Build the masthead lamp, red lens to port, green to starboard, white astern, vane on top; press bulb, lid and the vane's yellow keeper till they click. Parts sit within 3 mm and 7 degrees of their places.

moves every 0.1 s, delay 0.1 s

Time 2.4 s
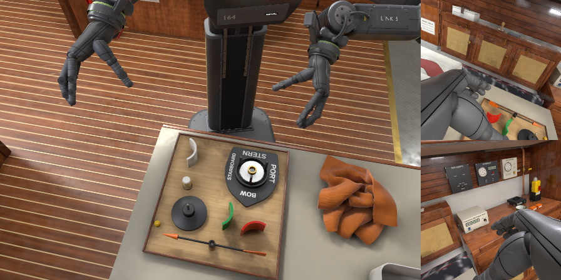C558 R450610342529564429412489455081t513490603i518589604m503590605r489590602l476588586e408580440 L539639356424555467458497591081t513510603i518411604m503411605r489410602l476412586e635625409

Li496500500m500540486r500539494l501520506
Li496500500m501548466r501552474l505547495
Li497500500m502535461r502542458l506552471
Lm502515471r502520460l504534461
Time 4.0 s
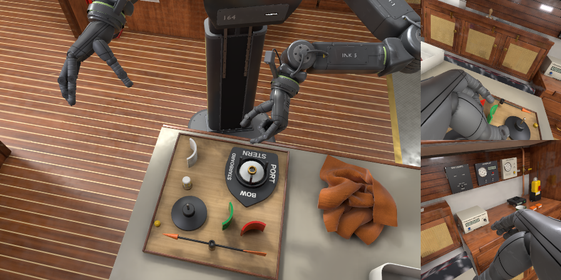C558 R450610342529564428411489455081t513490603i518589604m503590605r489590602l476588586e408580440 L519660351421555471464498593019t513483604i514440605m505463562r492466555l482467550e620639399

L454548492498504500500i499496501m500500501r500500501e457532491
L455548491498504500500l500500501e458531494
L457546492499504500500t500499500e458528496
L462541492499503500500e462524498
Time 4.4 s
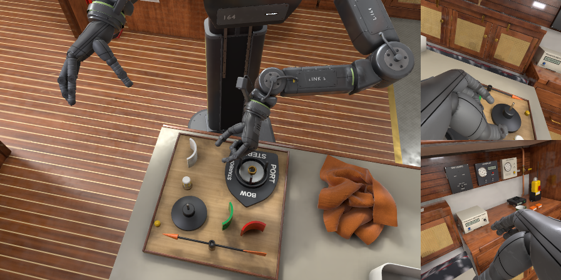C558 R450610342529564429411489455081t513490603i518589604m503590605r489590602l476588586e408580440 L503676348420554474469499595022t512485604i513437605m505464563r492466556l482468550e606650395

L467535494499503501500e466520500
L477524496
L488514498
L496505500
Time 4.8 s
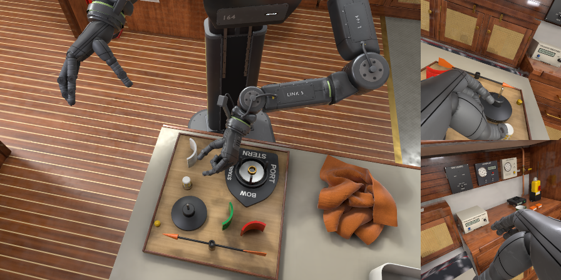C558 R450610342529564428411489455081t513490603i518589604m503590605r489590602l476588586e408580440 L493687345419553476472500596021t512484604i513437605m505463563r492466556l482467550e595657394

hold
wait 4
L502499501
hold
hold
